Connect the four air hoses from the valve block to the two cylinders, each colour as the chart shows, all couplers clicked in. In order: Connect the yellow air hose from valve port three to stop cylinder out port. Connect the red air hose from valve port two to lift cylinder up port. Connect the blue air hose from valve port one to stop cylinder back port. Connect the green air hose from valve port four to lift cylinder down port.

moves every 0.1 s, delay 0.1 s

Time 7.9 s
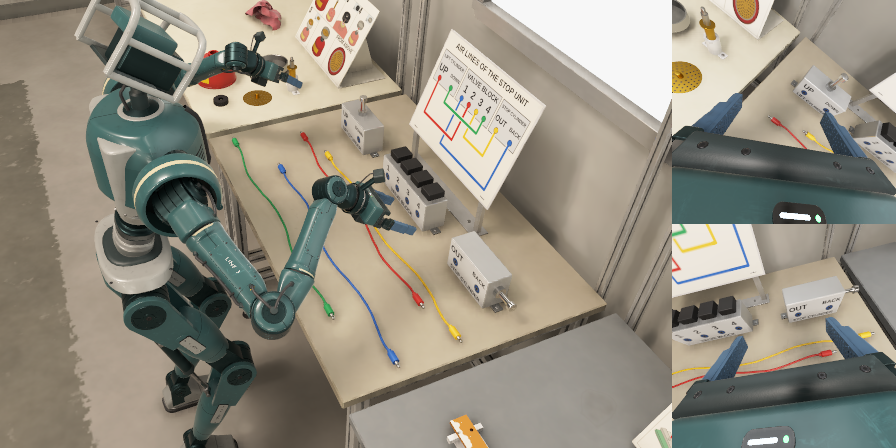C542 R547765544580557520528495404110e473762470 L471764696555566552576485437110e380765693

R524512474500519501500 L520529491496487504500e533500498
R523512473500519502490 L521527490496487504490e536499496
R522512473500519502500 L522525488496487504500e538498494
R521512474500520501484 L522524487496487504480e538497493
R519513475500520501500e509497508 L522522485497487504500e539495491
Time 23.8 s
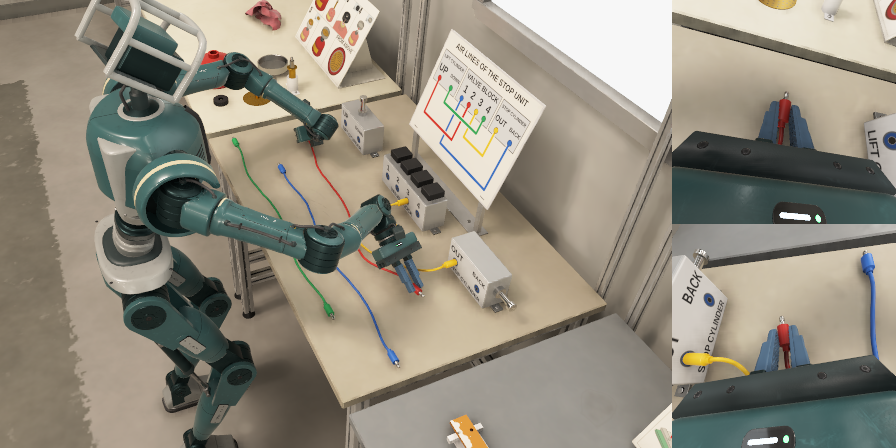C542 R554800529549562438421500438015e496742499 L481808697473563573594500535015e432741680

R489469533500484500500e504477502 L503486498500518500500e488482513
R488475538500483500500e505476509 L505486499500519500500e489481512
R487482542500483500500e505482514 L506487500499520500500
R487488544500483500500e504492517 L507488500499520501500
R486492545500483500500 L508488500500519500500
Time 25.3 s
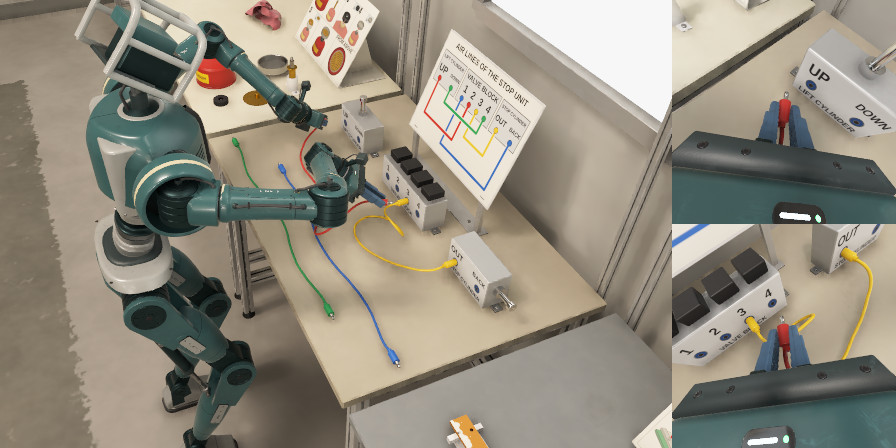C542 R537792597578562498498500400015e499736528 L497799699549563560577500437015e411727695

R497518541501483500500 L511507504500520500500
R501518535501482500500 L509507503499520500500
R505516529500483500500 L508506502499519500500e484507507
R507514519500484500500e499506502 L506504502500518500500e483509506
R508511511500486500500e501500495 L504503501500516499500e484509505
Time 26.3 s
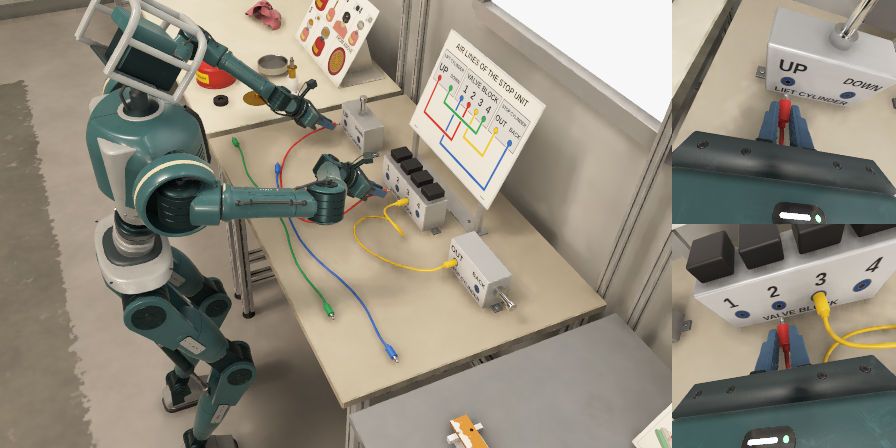C542 R540804618572562531539500408015e498740532 L504803701572563530539500408015e401731699

R503500501 L503501501
R507500503 L507501503
R510500505 L509501504
R510500505 L510500505
R509500504500500499500 L509500504
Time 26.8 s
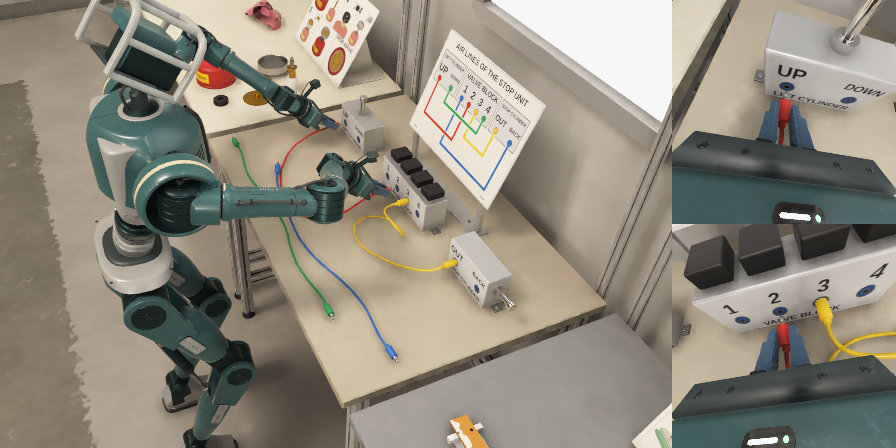C542 R543804619572562531539500408015e498740534 L507803703571563530539500408015e403731698

R508500504 L508500503
R507499504 L507500504
R508499504 L508499504
R511499504 L510500504
R513499505 L512500505
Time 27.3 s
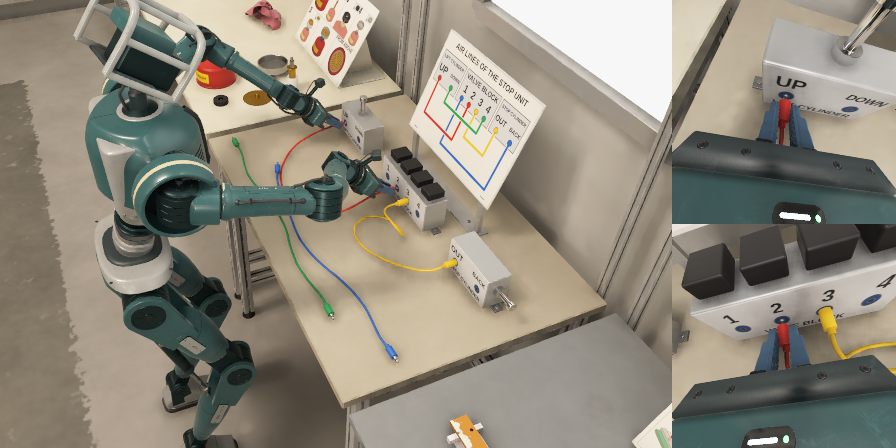C542 R547804621572562530539500408015e497741536 L510803704571563530539500408015e407731697

R512499505 L511500505
R513500505 L513500505
R513500505 L513500505
L509500504
R506499502 L505499502501501498500
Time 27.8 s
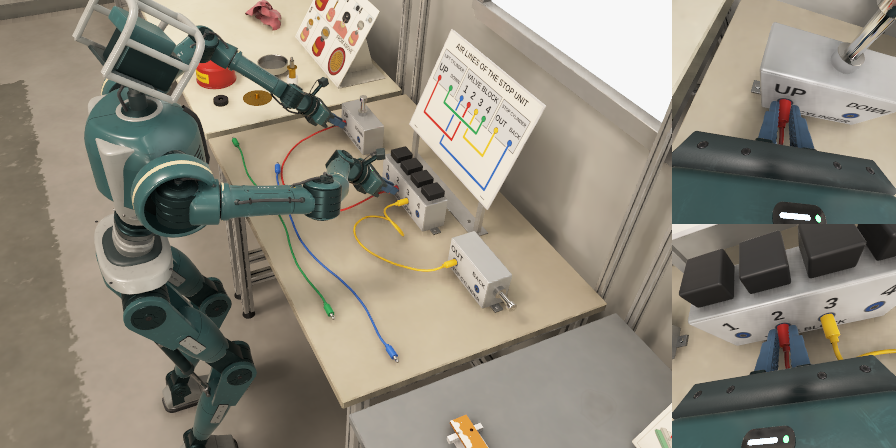C542 R548804622572562530539500408015e497741537 L512803705571564530539500408015e409731696

R502499500 L502499500
R500499499 L500499499
R499499499 L498499498500500499500
R499499499
hold
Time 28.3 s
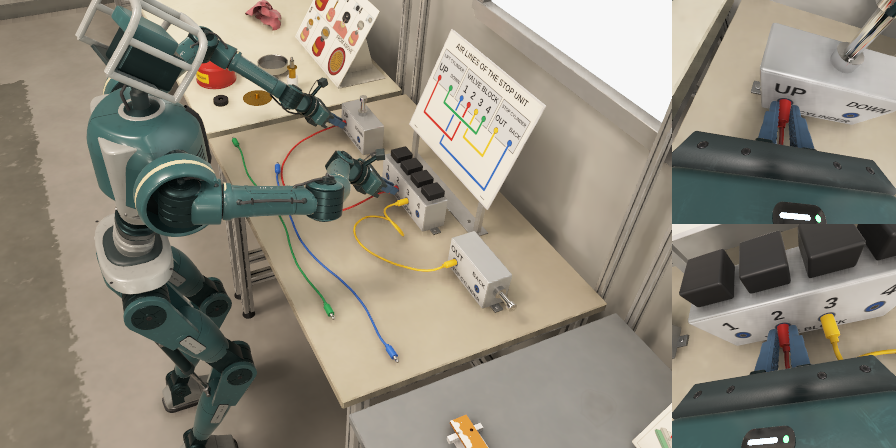C542 R548804621573562531539500408015e497741536 L512804705572563531539500408015e407732697

hold
R500499499500500500517 L499499499500500500517
L500499499
hold
R499500500500500500511 L499500500500500500507
R498497498 L497499499
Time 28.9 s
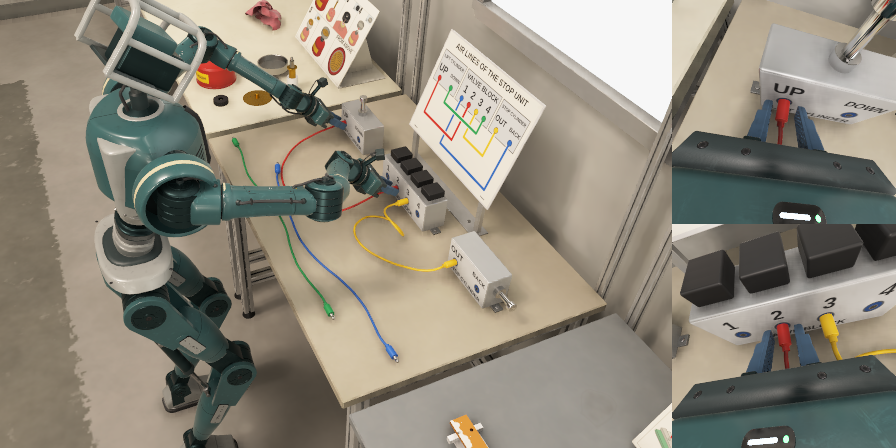C542 R548804621572562531539500408036e497741536 L512803704572563530539500408037e407732697

R494493495500500500505 L495496498500500500504
R490485485500501500500e505487485 L492490496500499500500
R488479475500503500504e506483477 L488485493500498500505
R489478463500508500500e506485471 L485481489500494500500
R492481456500513500500e504487472 L483482486500490501500e493491501
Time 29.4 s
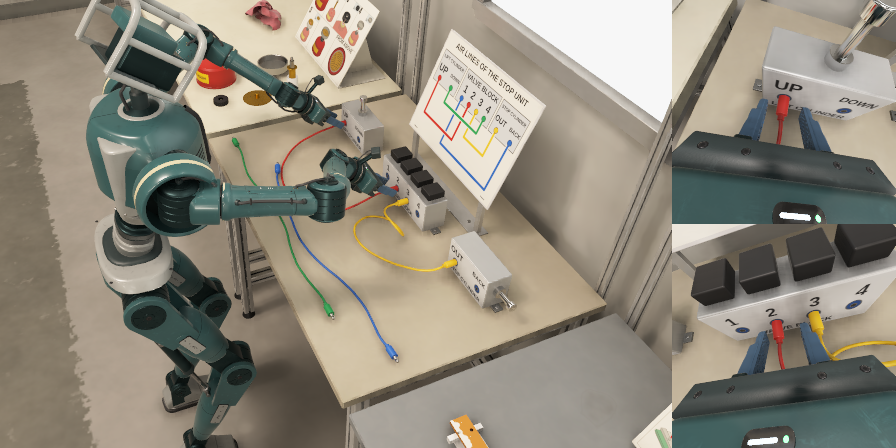C542 R543797614573562529536500407045e500735526 L507798702571563532541500409046e402729699

R495486451499515500500e502491472 L483484484499487501500
R496488449500516500500e501492472 L483485483499487501500
R497493448500517501500e500495473 L482489480499487501500
R498494448499517501500e499496473 L482491480499487501500
R499493448499517501500e498494474 L483491479500487501500
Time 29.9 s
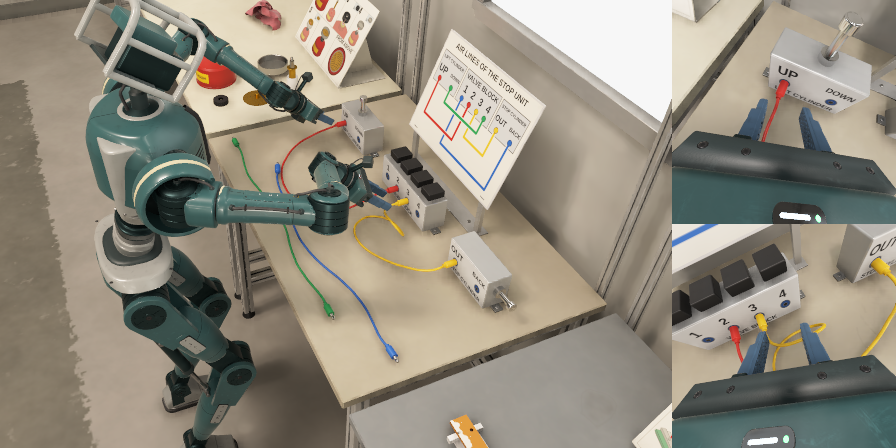C542 R540789585578562505507500400045e500731511 L497790692560564547563499422046e402726699

R499496447500517500500 L482494478500487502500
R500498447500517500500 L482495478499487501500
R500499448500517501500 L482496478499486501500e517497494
R500500448499516501500 L482498477499486501500e519498493
R500500448499516500500 L482499477499487501500e519501492
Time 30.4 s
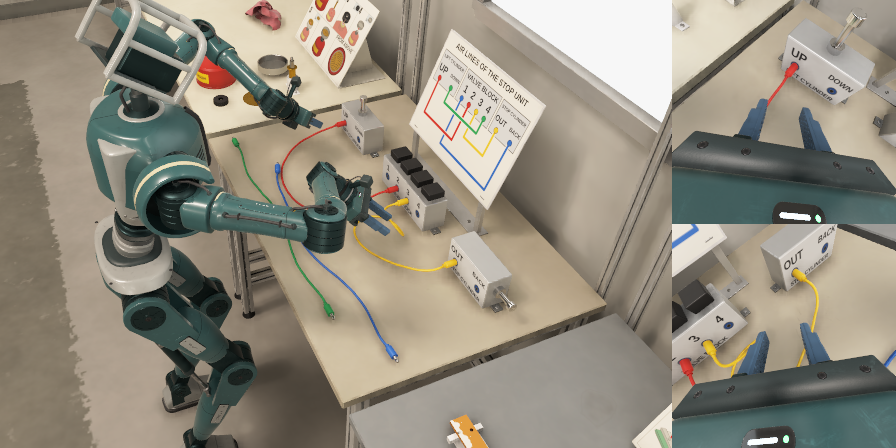C542 R539788560577562484480501402045e497730496 L488788682547566559578500438046e410726696

R499502447500517500500 L481502477499487501500e519505491
R499501448500517501500 L482502477499487501500e521505490
R500502448500516501500 L483502478499487501500e522505489
R500503449500516500500e493497485 L482503478499487501500e522500487
R498506449499516500500e486504474 L481506477499487501500e523497486
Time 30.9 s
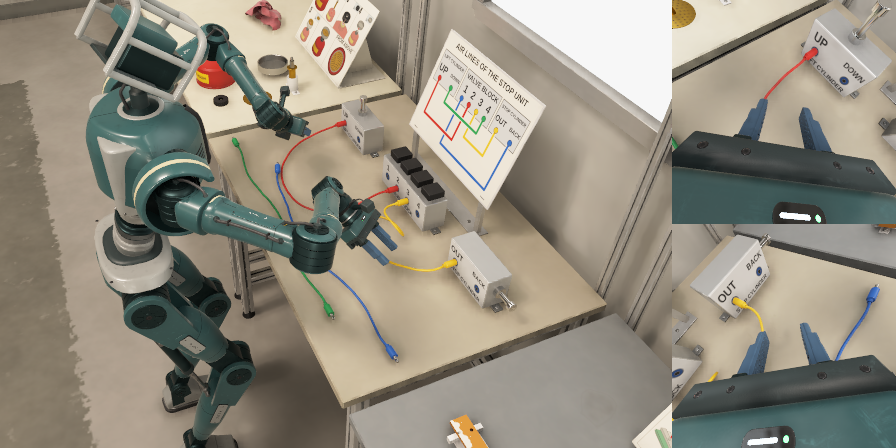C542 R539789532568563463452500412045e491729482 L478789670531568566591500458046e420728690

R499503449500516500500 L482505478499487500500e523495484
R499506447500516501500 L482507478499487500500e522496484
R499507449500517501500 L483509479499487501500e521498484
R499509451500516500500 L484511481499487501500e520500483
R498511454500516500500 L484513482499487500500e518500484
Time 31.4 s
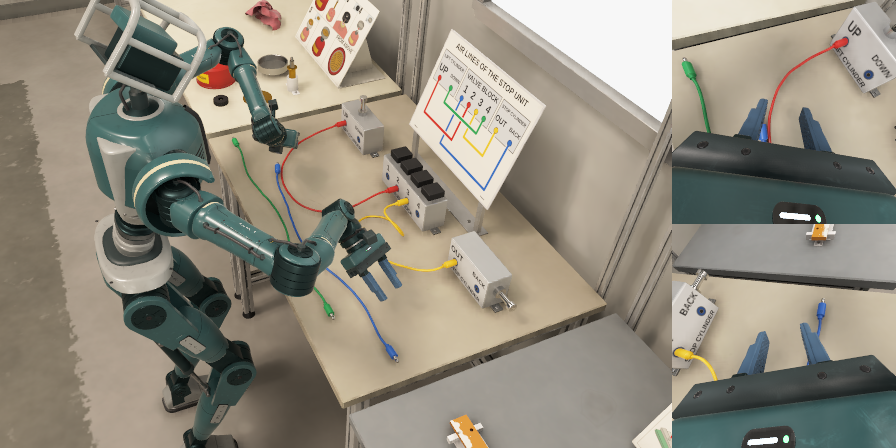C542 R537792503552563443426500433045e482731469 L467793657512570571598500483046e432726682

R498513459500516500500 L486514485499487500500e517500483
R498513466500516500500 L490514489498487500500e514498485
R499513477500515500500 L494512493498488500500e510499489
R499512487500513501500 L497510496499489500500e506502494
R500508495500508500500 L499507499499493501500e503503497
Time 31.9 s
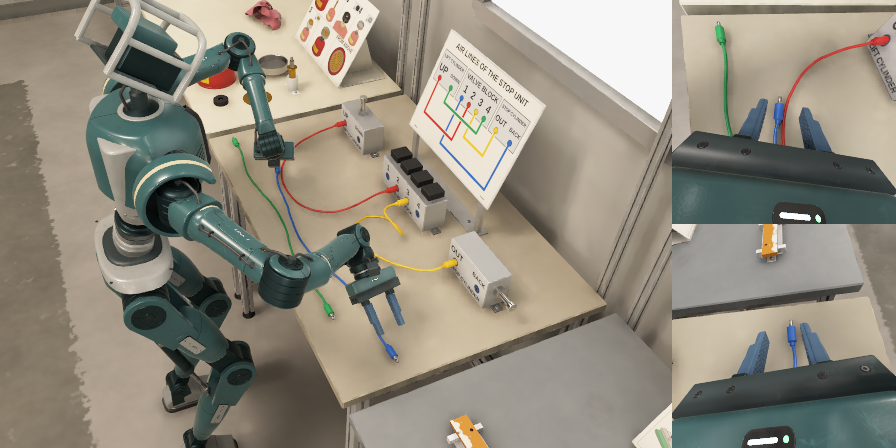C542 R536799487534564431411500455045e480733467 L462800652497571570600500505046e438727675

R500504498500504500500
L500500500
hold
hold
R500503499500499500486 L499503502500500500481
R501507497 L499507505
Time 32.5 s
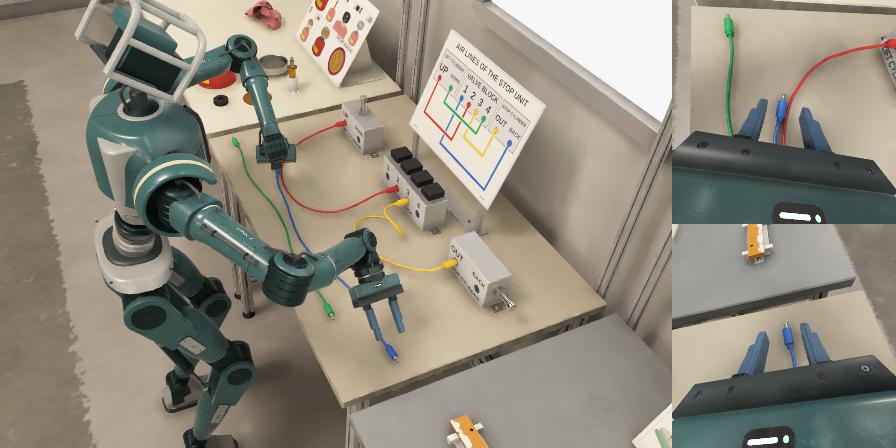C542 R536800486532564430409500458045e481734468 L462801652495571570600500507046e438727675

R501512495 L498512507
R502515495 L498515508
R502516496 L497517506500500499500
R501515497 L496516503
R501512497 L493512500
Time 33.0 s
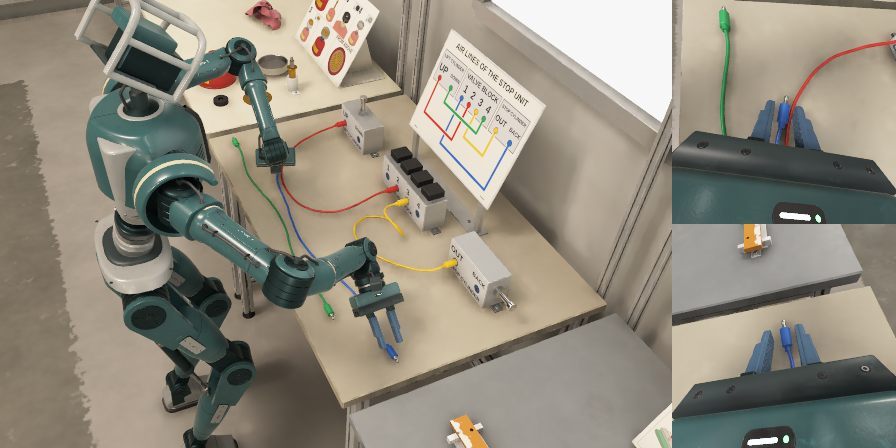C542 R537808484533564430409500458031e482736469 L461809655495571570600500508027e437731676

R501510497 L492507499
R501507499 L494505500
R500505499 L497504500
L499503500
R500501500 L500502500
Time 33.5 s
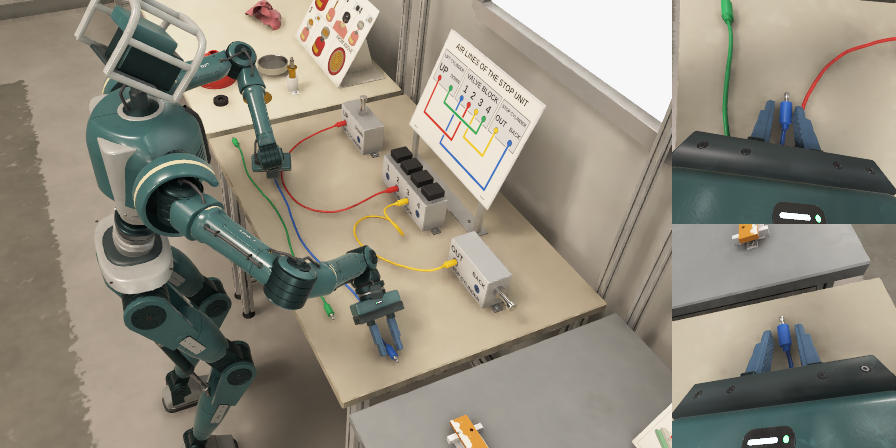C542 R537812483533564430409500458031e482737470 L458811655495571570600500508027e437733676

hold
hold
R500500500500500500469 L500500499500500500474
hold
L500500500
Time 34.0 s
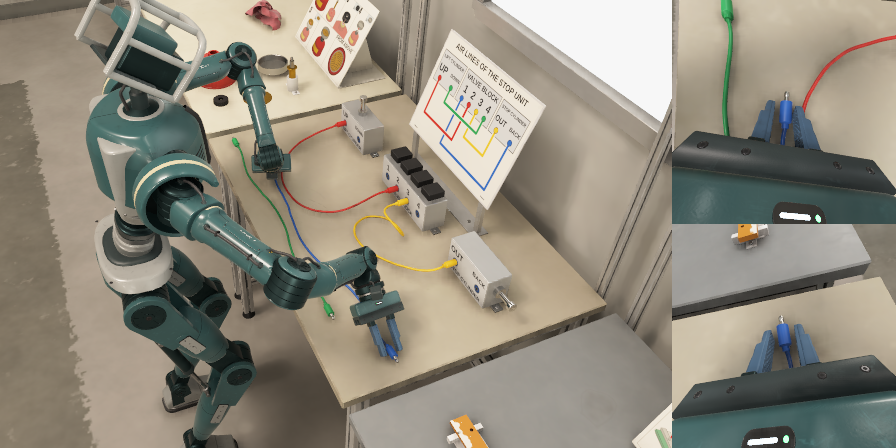C542 R537812483533564430409500458020e482737470 L458812655495571570600500508017e437734676

hold
hold
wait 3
R500498500 L500497500
R500494501 L500492499
R500485502500499500500 L502482497500501500500
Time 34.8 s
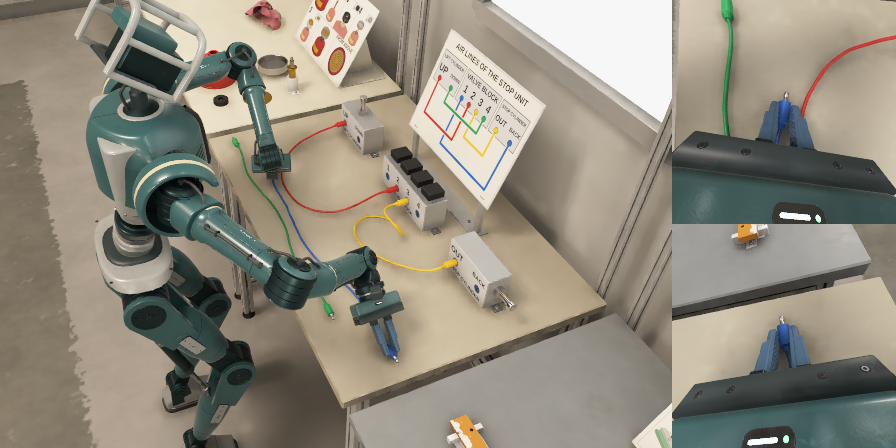C542 R537811483533564430409500458016e482737469 L459810655495571570600500508016e437733676

R501477503500496500500 L505472496500503500500
R503471506500490500500 L511466494500508500500
R505469508500485500500 L517465493500512500500
R509469511500483499500 L523468491500514500500e503474494
R513472513500482499500 L528473490500515500500
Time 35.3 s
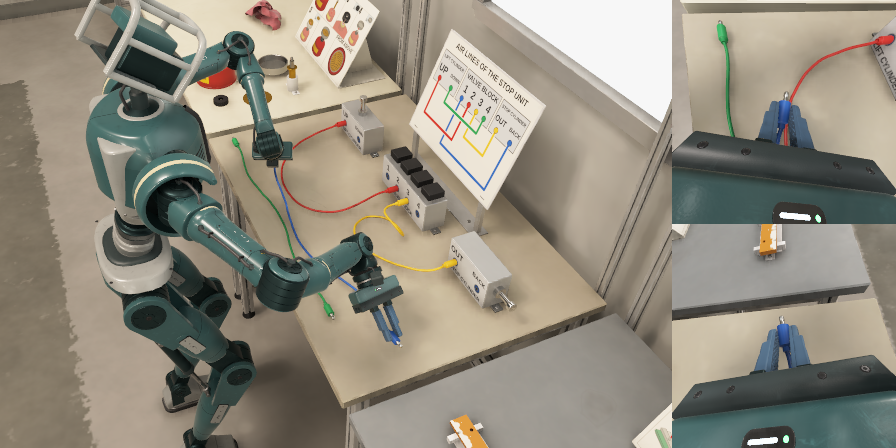C542 R539798486543564436418500443016e476732463 L464795652504572570600499494016e437722676

R516476516500481500500 L533479489500515500500
R519480518500481500500 L537484488500515500500
R522485520500481500500e499494498 L539490488500515500500
R524490522500481500500e502494501 L539494487500516500500
R525496523500481500500e502496502 L539498487500516500500
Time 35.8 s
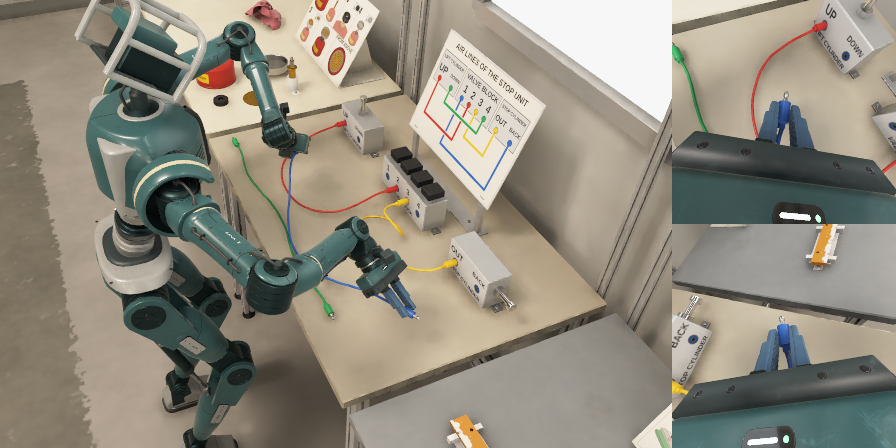C542 R550787496564564457444500417016e474729461 L484786645525572565593500465016e440715670

R525500523500481499500e503499503 L539501487500516499500
R525504522501480499500e503500503 L539505487500516499500
R524508522501481500500 L539508487500515500500
R523511521500481500500 L539510487500515500500
R523514521500481500500 L538512487499516500500
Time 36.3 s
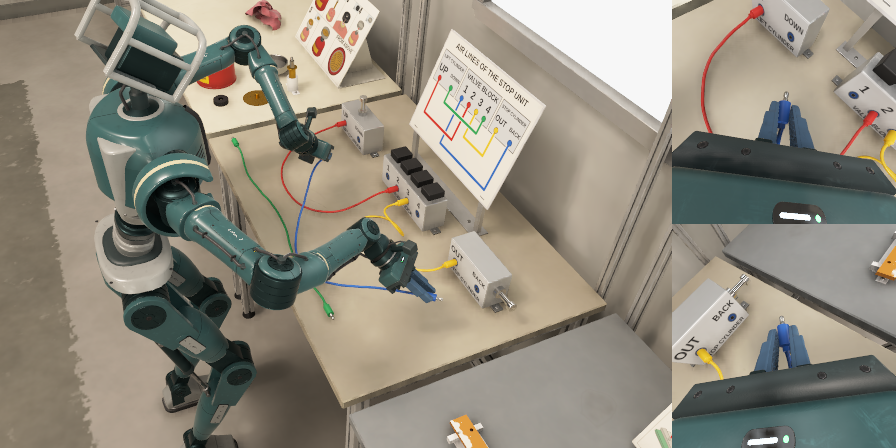C542 R563789508575564481476500403016e477729464 L505789638542571556580500440016e445717664

R523516520501481500500 L537514489499516500500
R522516519501481500500 L536516490500516500500
R521518518500481500500 L535518491500516500500
R520518516500481500500 L534519492499516500500e505513493
R518518514501481500500 L530518496499515499500e502511497
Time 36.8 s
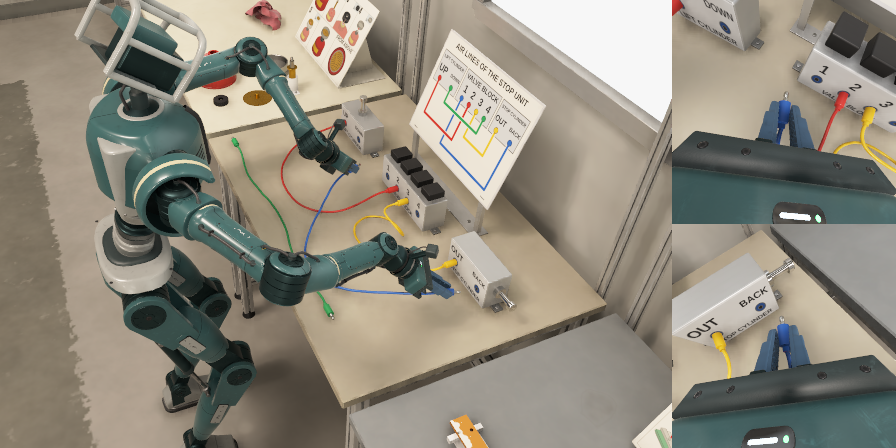C542 R574797517577564505507500400016e481732468 L522796632555572544562501421016e448724659

R515515511501481500500e509498511 L524517499500515499500e501510499
R511511507500482500500 L517513501500514500500
R509506505500485500500 L512510502500513500500
R506504502500491500500 L507506503499508500500
R503501501500496499500e502501503
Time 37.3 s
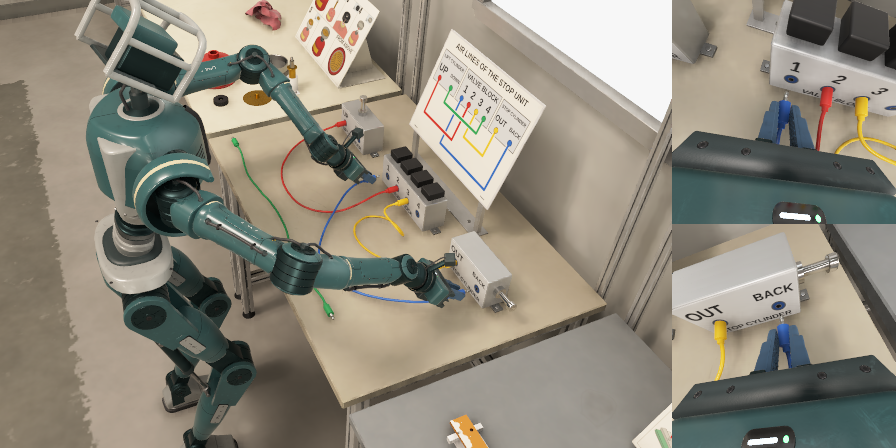C542 R581803521571564529538500407016e486729474 L533803632564571529540500409016e448727660

Re498504498 L501501500500501500500
hold
L500500500500500500500
hold
R501500501
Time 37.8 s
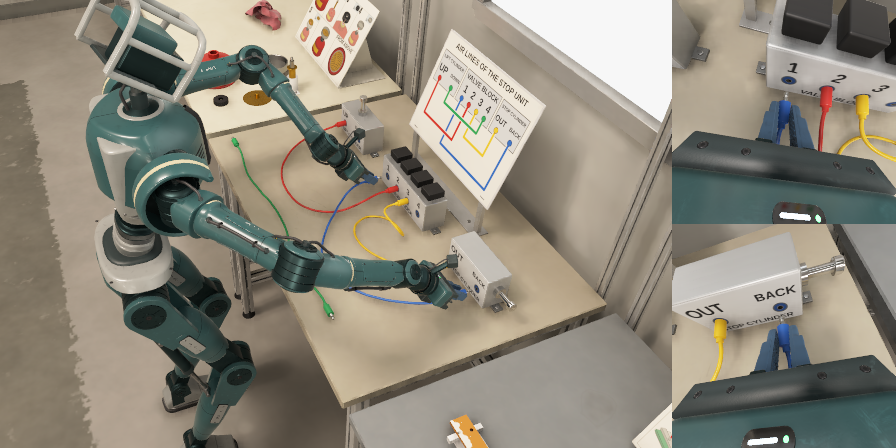C542 R581804521571563530539500408016e486730474 L533803632564571527539500408016e448727660

R503500501 L503500501
R505500502e505500506 L507500502500501500500
R507500502500499501500e506498508 L510500503
R508500503 L510500504500501499500
R508500503 L509500503
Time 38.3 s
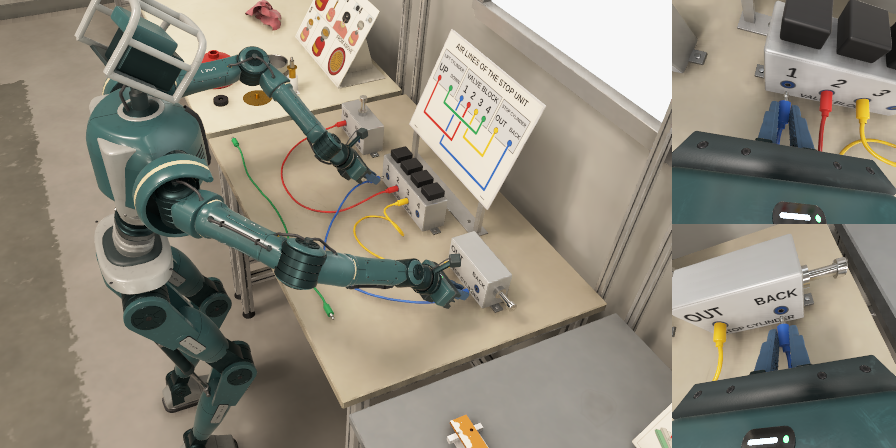C542 R584804522570564531540500408016e488729477 L537803633565571527538500408016e448728659

R507500503 L507500503
R508500503e503504506 L507499503e501500499
R509500503 L508499504e503501496
R510499504 L510499504
R512499505 L513499505
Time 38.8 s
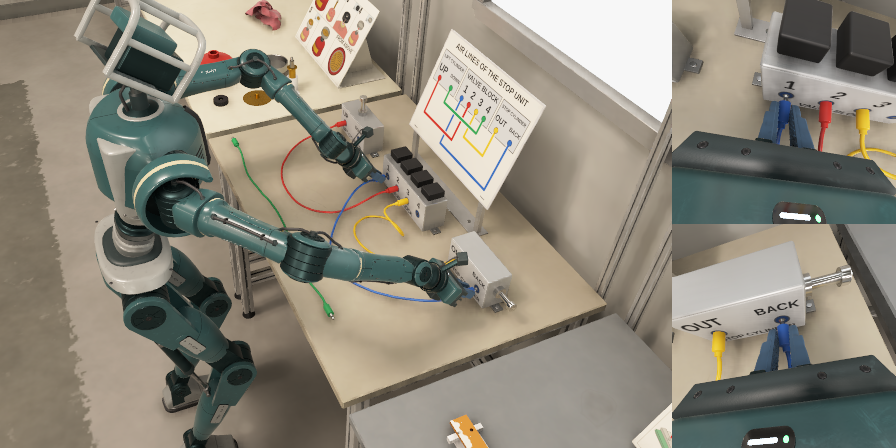C542 R587804524570565531540500408016e490730481 L540803635565572527538500408016e449730657

R512499505 L512499504
R512499506501500498500e502509505 L513499505
R512500506
R510500505
R504499502 L505499502
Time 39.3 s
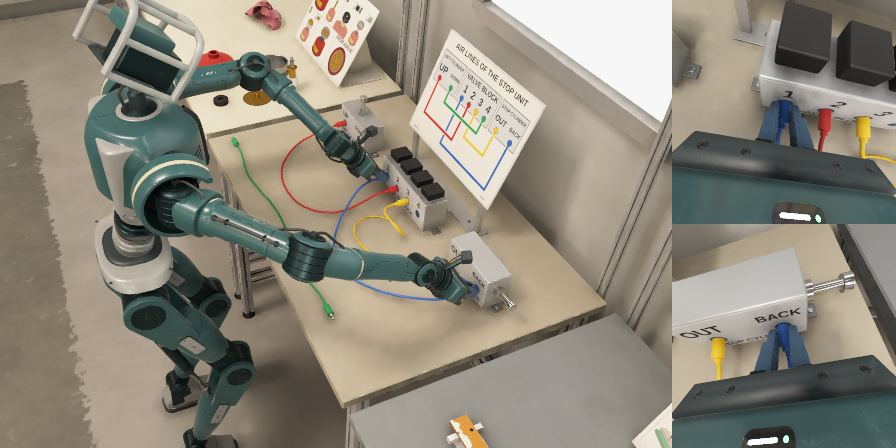C542 R589804524570565531540500408016e491732482 L542803636564572527538500408016e450730656

R501499501 L502499500
R499499500e497503494 L500499499
R497499499 L498499499
hold
L498499499
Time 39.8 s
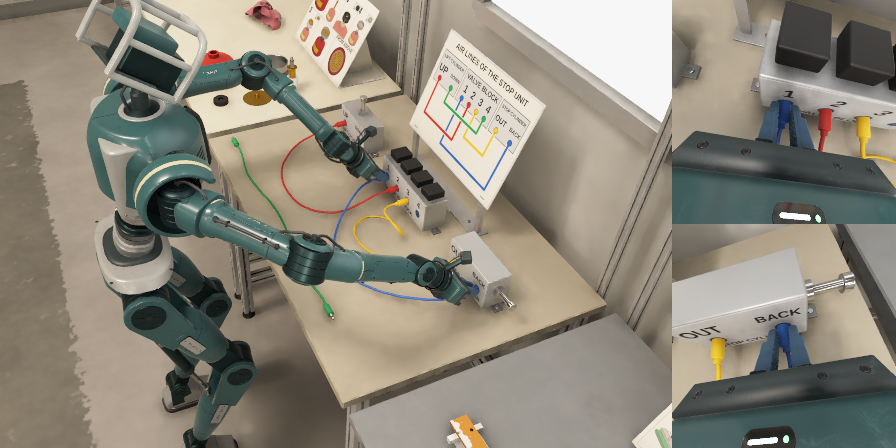C542 R589804524571564531540500408016e490733480 L542804636565571527538500408016e449730658

hold
hold
R498498500500500500516 L499499499500500500516
R499498500 L500499499
hold
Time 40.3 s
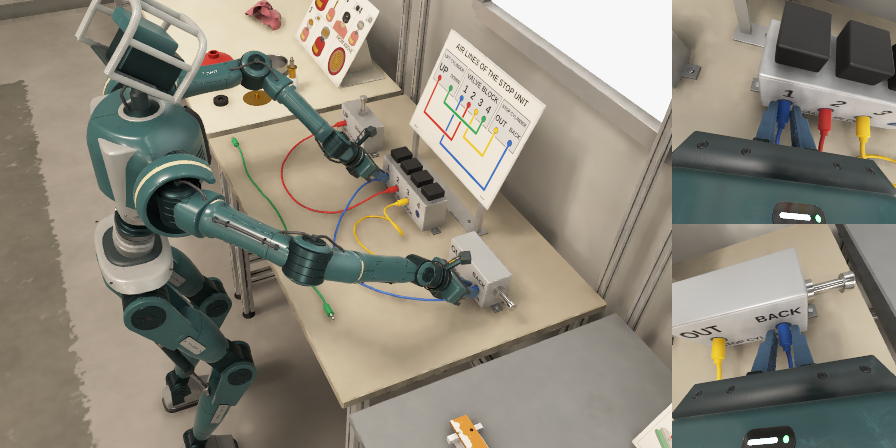C542 R588803524571564531540500408030e490733480 L541803635565571527538500407028e449730657

R500501499500500500507 L499500500500500500508
R497499499 L496497499
R494495498500500500504 L492492499500499500505
R488488496500501500500 L482484500500498500500
R481482494500503501504 L472479503500497500504e490476517
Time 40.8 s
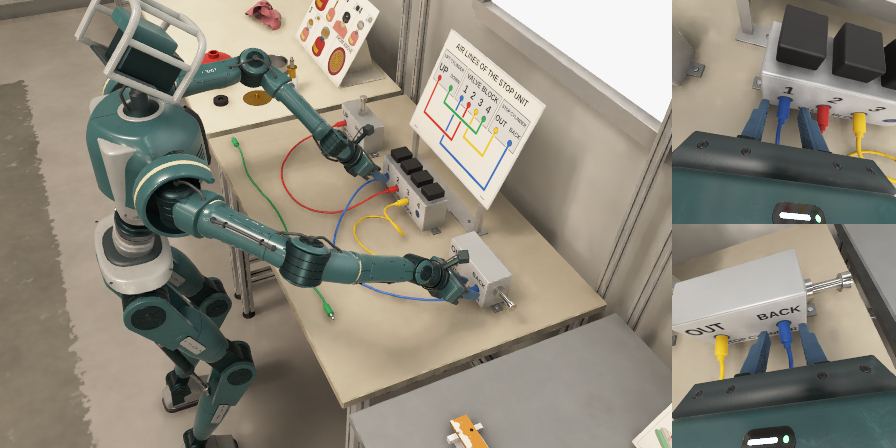C542 R585800523571564530539500408045e488731477 L536799635565571528540500408045e448727660

R474479495500509501500 L463478509500492500500
R470480495500514501500 L457481514500486500500
R468484495499517501500 L454485518500482501500
R466486496499518501500 L453488521500482501500
R465489497500518501500 L453492522500482501500e486488515
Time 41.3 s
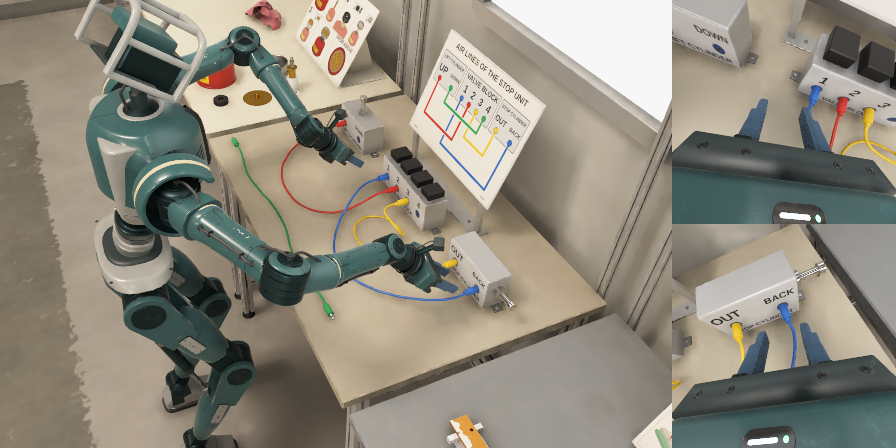C542 R570792521575565512516500401045e478731465 L516790643557571541559499419045e440717670

R464492497500518502500 L453493523500481500500
R463495497500518502500 L453495523501481501500
R462497497500518502500 L453497524500481501500
R462498498500518502500 L453499524500481501500
R462500498499518502500e506498506 L453499524500481500500e483498516
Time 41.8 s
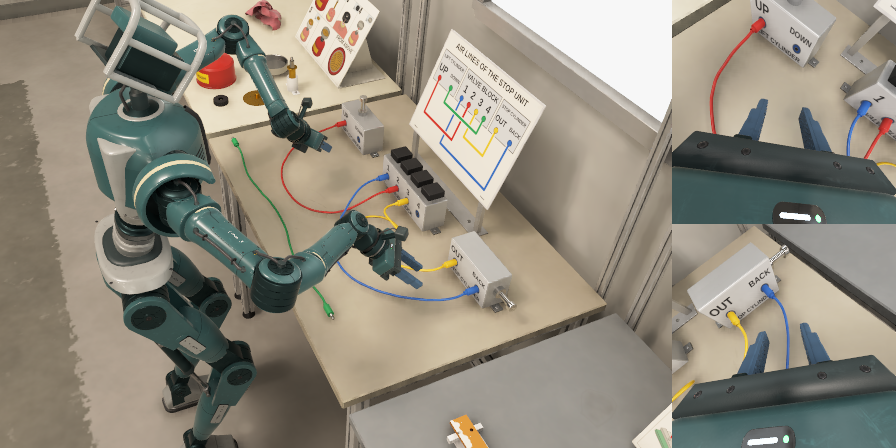C542 R551788520574566488483501401045e476731463 L491788655540571557582499443045e432714679

R463502498499518503500 L453500524500482500500e482497515
R462502498500518503500 L453501524500482501500
R461504497500518502500 L452503524500481501500
R462505498500518502500 L453503524500481501500
R462506498500518503500 L453504523500482501500
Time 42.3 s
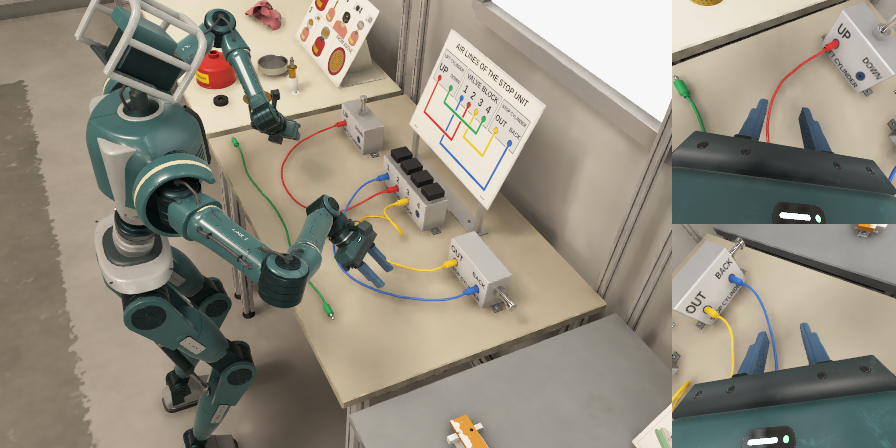C542 R531788519565568466453502412045e480732467 L467789668519572567596499473045e421715688

R462507498500518503500 L453505523500482501500e475504515
R462509498500518502500 L452507523500481500500e473504515
R462510498500519502500 L454508522500481500500
R463512498500519502500 L455510521500482500500
R466514498501518503500e511503517 L457511520500482501500
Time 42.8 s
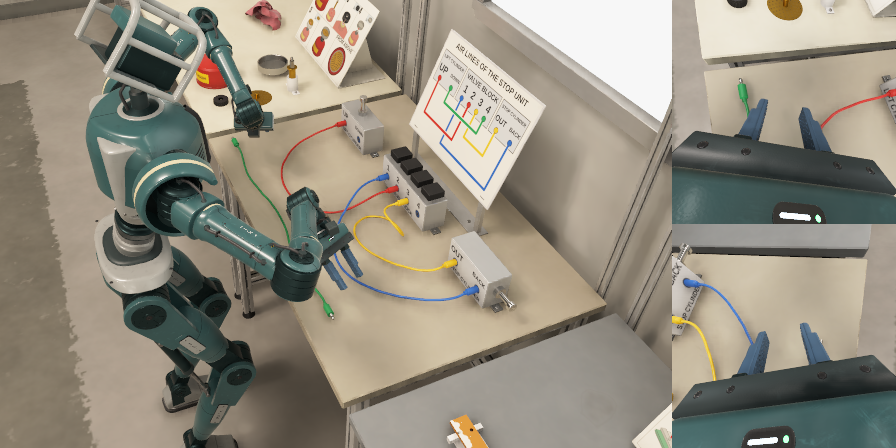C542 R511792519549570448426501432045e486736474 L442792680497572569600499506045e406718697

R471515498501518502500e512496517 L462512517500482501500
R478514498501518501500e510498517 L469514514500483500500
R485514498501517502500e507501514 L479514509500484500500
R492513499501515502500e504506510 L487513505500486500500
R497508500500509501500e502506504 L495508502500491500500
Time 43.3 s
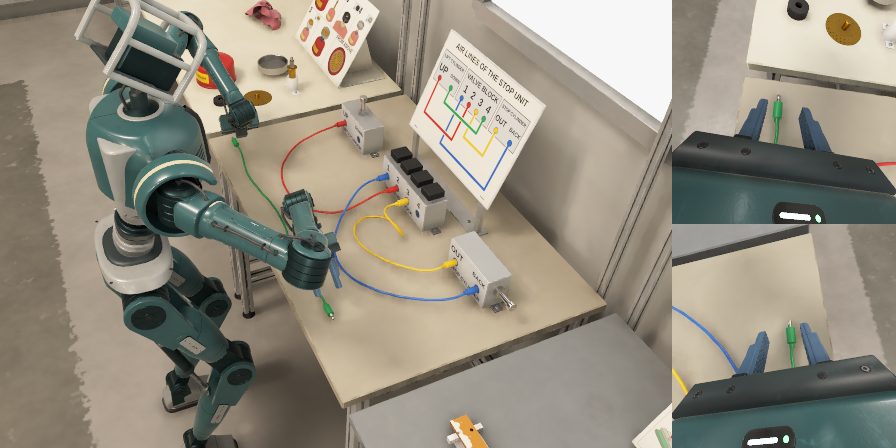C542 R501800518530572437409501458045e490736481 L428799687476572565594499535045e397723700

R499504500500504500500e501502502 L498504501500496500500
hold
L500501500
hold
hold
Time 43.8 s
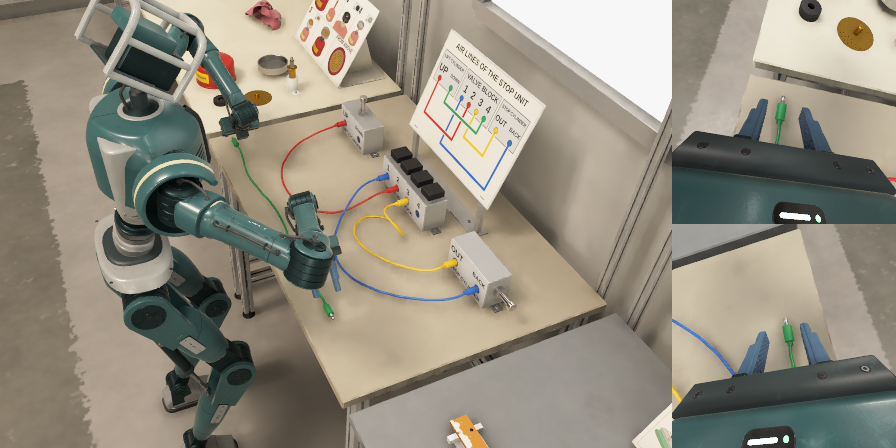C542 R501801518527572436408501461045e490737482 L427801687474572564592499538045e398724700

R500504499500500501486 L500503501500500500486
R501508497 L500508502e500507500
R502516494 L500516503500499501500e500515501
R502522493500499500500 L499521504
R501522494e499505499 L498521504e500516500
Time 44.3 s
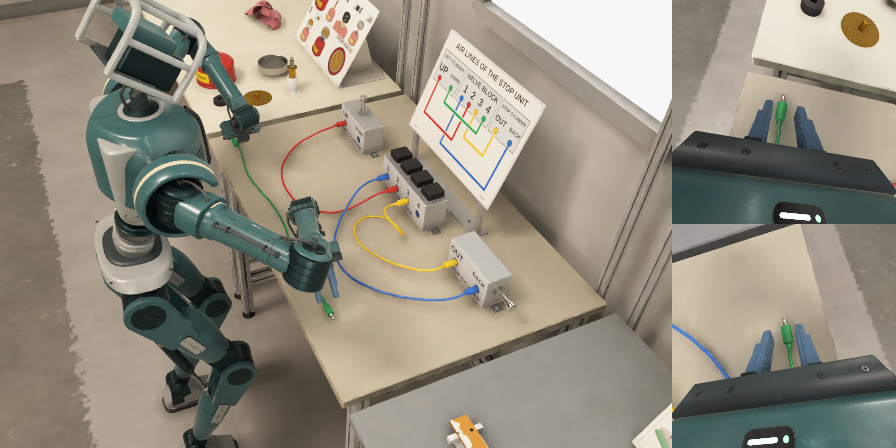C542 R501807516527572436408500461031e490739481 L427807688472572564592500539031e398728700

R501518496e499506501 L499518503e498515501
R501511498500500500500 L499512502e498510500
R500506499 L500506502e499504500
hold
hold
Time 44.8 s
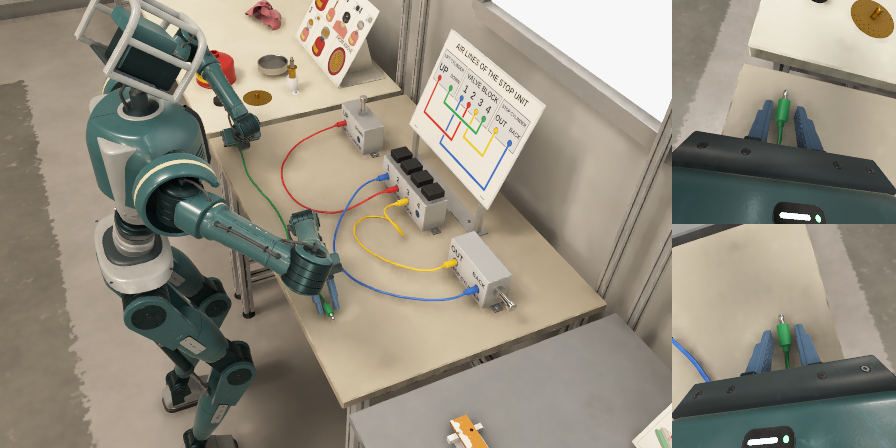C542 R501812515527572436408500460031e489741482 L427812689473572564592500539031e398733700

hold
R501500500500500500469 L500500500500500500469
hold
hold
hold
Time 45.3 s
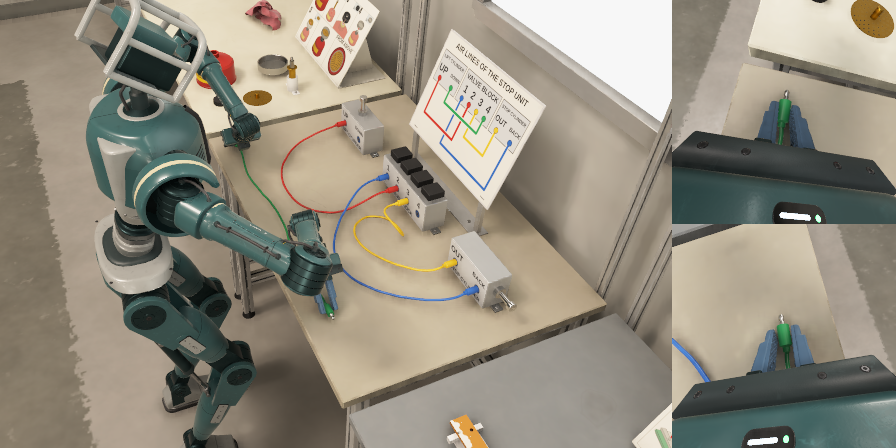C542 R502812515527572436408500460017e489741481 L427812689473572564592500539016e398733700

hold
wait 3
R499497501 L500497499
R500491502 L501491499
R501480504500498500500 L503480498500501500500
R502470508500496500500 L507471497500504500500
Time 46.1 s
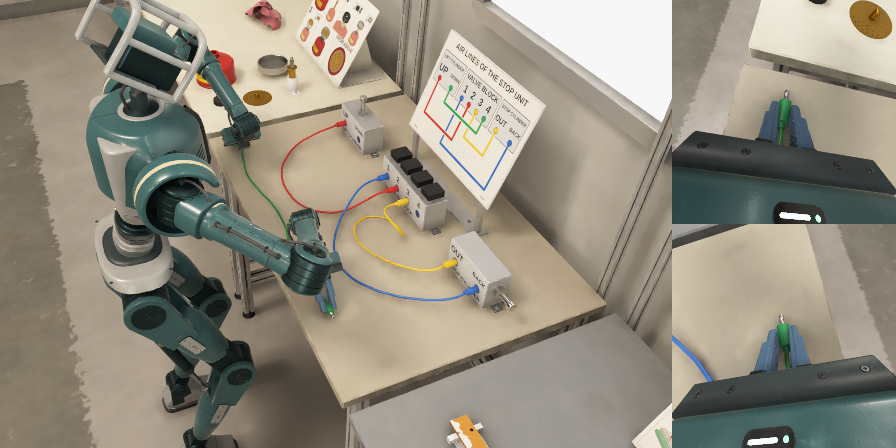C542 R502810515528572436408500460016e489740481 L427809689473572564592500539016e397731700

R506464514500491500500 L515465496500510500500
R511464521500485500500e506478507 L522464495500515500500
R515468527500482500500e510470516 L529468495501518500500
R518473531500481500500e511467521 L535474495501519500500e506492499
R520480534499481500500e509475521 L539481495500519501500e517486494
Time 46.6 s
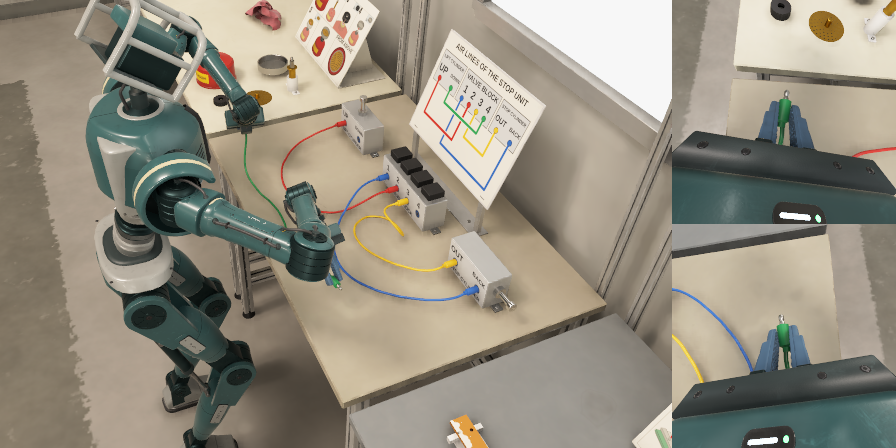C542 R508791527543572446422500437016e493727486 L440791686491572569599500513016e398724700

R522485537500481500500e507484520 L542485494500519500500
R524491539501481500500 L544490494500520499500
R524495540501480500500 L544495494500520500500
R524498540500480499500 L545498494500519500500
R524502539500480499500 L545501493500519500500e518495493
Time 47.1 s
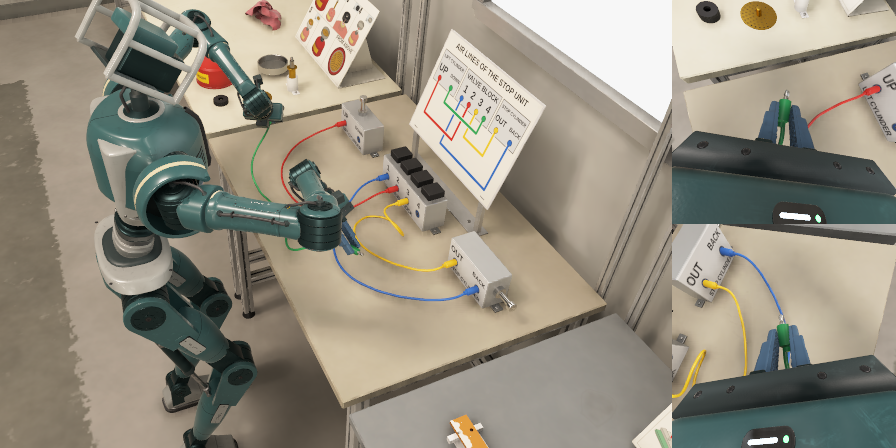C542 R519786545558572462446499416016e497722497 L461786683513572569598501481016e407719696

R523506539501481500500 L544504493500520499500e516496493
R523508540501481500500 L544507494499520499500
R523510539501480500500e503509512 L543511494499520500500
R523511538501480500500 L543512494499520500500
R523514537501480500500 L542514494500519499500
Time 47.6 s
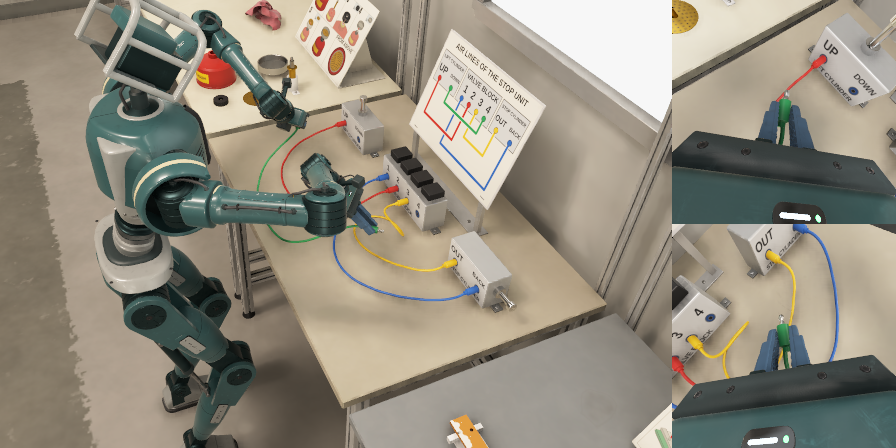C542 R533790568568572487482500402016e499724505 L486790679538572558583501445016e415719693

R523516537500480500500 L542515495500519499500
R523518535500481500500 L540517497500520500500e510506495
R522519532501481500500 L538518498499520500500e511506494
R521518526501480500500 L533518499499520500500
R519516521501480500500 L527516501499519500500
